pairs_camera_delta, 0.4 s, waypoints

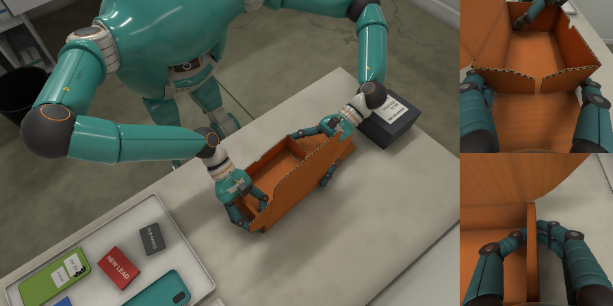R 65 168 787, 52 82 24, -76 58 -30, 8, tips 0 -17 144, 12 7 147, -12 8 147. L 195 21 864, -68 71 18, -59 -68 44, 126, tips 0 78 144, 12 -79 144, -12 -74 146. Base. Camera 794, -5 -51 -86

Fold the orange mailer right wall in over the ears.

R: position x=+1 y=-2 z=-1 rotation rx=-0.1 ry=+0.0 rz=-0.3 grip=+11 thumb thumb_x=+0 thumb_y=-8 thumb_z=+0 index index_x=+0 index_y=+9 index_z=+0 middle middle_x=+0 middle_y=+9 middle_z=+0 | L: position x=-1 y=+1 z=+0 rotation rx=-0.2 ry=+0.1 rz=-0.3 grip=-7 thumb thumb_x=+0 thumb_y=-14 thumb_z=+5 index index_x=+0 index_y=+7 index_z=+3 middle middle_x=+0 middle_y=+9 middle_z=+3 | base forward=+0 left=+0 turn_left=+0.0
